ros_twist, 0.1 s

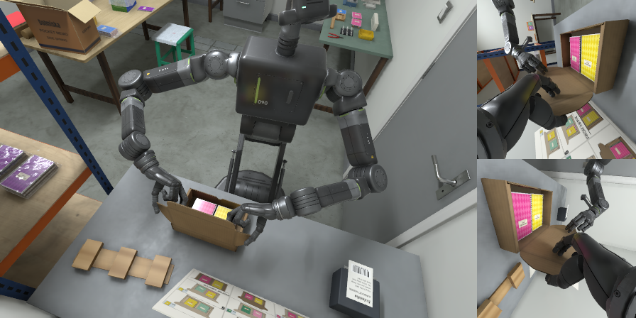R 494 -264 976, 80 19 -58, -23 97 -1, 51, tips 15 13 124, 24 78 126, 6 78 125, -10 40 66, -21 39 59. L 522 -33 976, 72 -39 -58, 48 88 1, 50, tips 15 -13 124, 23 -78 125, 6 -78 125, -10 -40 66, -22 -39 60. Base. Camera 800 -36 1689, -62 -6 -79, -19 98 8

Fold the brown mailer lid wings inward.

right_twist: {linear: {x: -0.022, y: 0.028, z: -0.003}, angular: {x: 0.02, y: -0.02, z: -0.66}}
right_gripper: {position: 0.048}
right_thumb: {thumb_x: 0.000, thumb_y: 0.000, thumb_z: 0.000}
right_index: {index_x: 0.000, index_y: 0.000, index_z: 0.000}
right_middle: {middle_x: 0.000, middle_y: 0.000, middle_z: 0.000}
right_ring: {ring_x: 0.000, ring_y: 0.000, ring_z: 0.000}
right_little: {little_x: 0.000, little_y: 0.000, little_z: 0.000}
left_twist: {linear: {x: -0.032, y: -0.028, z: 0.000}, angular: {x: -0.02, y: 0.02, z: 0.69}}
left_gripper: {position: 0.048}
left_thumb: {thumb_x: 0.000, thumb_y: 0.000, thumb_z: 0.000}
left_index: {index_x: 0.000, index_y: 0.000, index_z: 0.000}
left_middle: {middle_x: 0.002, middle_y: -0.009, middle_z: 0.008}
left_ring: {ring_x: 0.000, ring_y: 0.000, ring_z: 0.000}
left_little: {little_x: 0.000, little_y: 0.000, little_z: 0.000}
cmd_vel: {linear: {x: 0.000, y: 0.000}, angular: {z: 0.00}}
